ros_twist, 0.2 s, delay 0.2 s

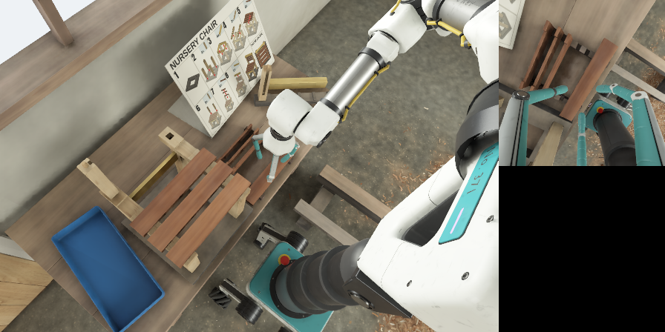R 307 -189 77, 0 -1 -100, -100 1 0, 67, tips 0 -40 200, 35 20 199, -35 20 199. Base. Camera 176 205 966, 18 -36 -92, -79 -60 8

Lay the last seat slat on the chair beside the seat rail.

twist: {linear: {x: -0.004, y: -0.008, z: -0.059}, angular: {x: 0.00, y: 0.00, z: 0.00}}
gripper: {position: 0.068}
thumb: {thumb_x: 0.000, thumb_y: 0.000, thumb_z: 0.000}
index: {index_x: 0.000, index_y: 0.000, index_z: 0.000}
middle: {middle_x: 0.000, middle_y: 0.000, middle_z: 0.000}
cmd_vel: {linear: {x: 0.000, y: 0.000}, angular: {z: 0.00}}
